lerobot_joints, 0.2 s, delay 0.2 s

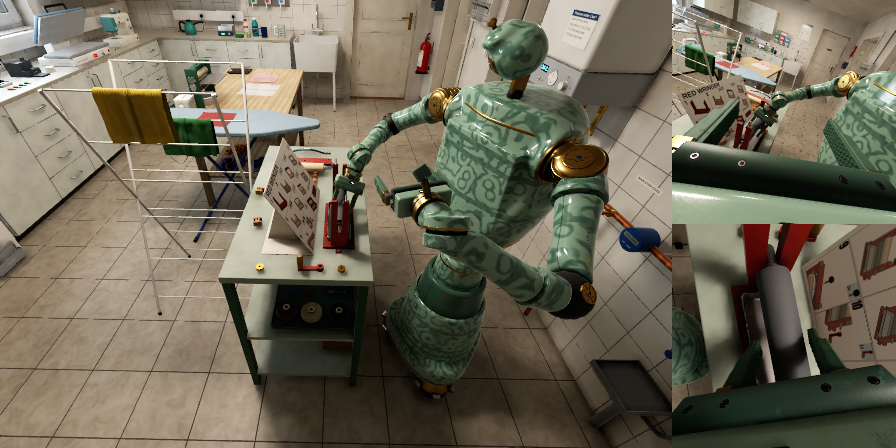R joints 8 60 -27 121 -148 63 -48, 417 -273 99, 47 32 -82, 86 -37 35, 60. L joints 58 42 -35 98 -66 85 -76, 438 103 456, -21 -98 -7, -97 20 9, 110. Torso joints 404. Base. Camera 832 616 834, -31 -70 -64, -92 39 2
{"right_j1.pos": 7.8, "right_j2.pos": 59.9, "right_j3.pos": -27.1, "right_j4.pos": 120.7, "right_j5.pos": -148.2, "right_j6.pos": 62.6, "right_j7.pos": -47.8, "right_grip.pos": 54, "left_j1.pos": 58.5, "left_j2.pos": 41.7, "left_j3.pos": -35.3, "left_j4.pos": 97.6, "left_j5.pos": -65.9, "left_j6.pos": 84.5, "left_j7.pos": -76.1, "left_grip.pos": 100, "t1.pos": 403.6, "forward.pos": 0.0, "left.pos": 0.0, "turn_left.pos": 0.0}

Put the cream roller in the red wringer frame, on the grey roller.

{"right_j1.pos": 7.5, "right_j2.pos": 64.5, "right_j3.pos": -24.5, "right_j4.pos": 125.1, "right_j5.pos": -145.4, "right_j6.pos": 64.7, "right_j7.pos": -46.1, "right_grip.pos": 54, "left_j1.pos": 58.5, "left_j2.pos": 41.7, "left_j3.pos": -35.3, "left_j4.pos": 97.6, "left_j5.pos": -65.9, "left_j6.pos": 84.5, "left_j7.pos": -76.1, "left_grip.pos": 100, "t1.pos": 403.6, "forward.pos": 0.3, "left.pos": 0.0, "turn_left.pos": 0.0}
